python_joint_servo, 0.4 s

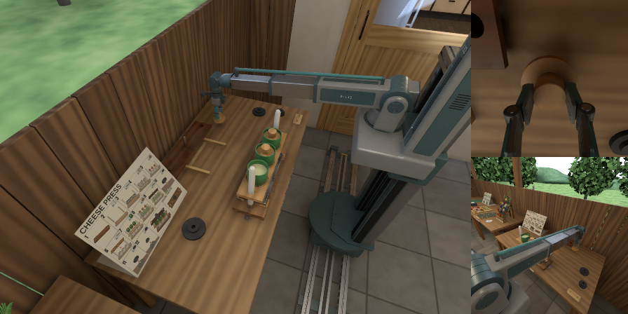R joints 5 81 192 192 0 -81 -6, 882 -66 78, 0 0 -100, 3 -100 0, 39. Torso joints 682. Base. Camera 339 1064 1030, 25 -64 -73, -94 -35 -1
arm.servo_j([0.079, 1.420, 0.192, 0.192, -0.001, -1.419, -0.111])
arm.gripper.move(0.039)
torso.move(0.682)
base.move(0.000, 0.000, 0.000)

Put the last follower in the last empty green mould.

arm.servo_j([-0.022, 1.472, 0.158, 0.158, -0.003, -1.469, -0.100])
arm.gripper.move(0.000)
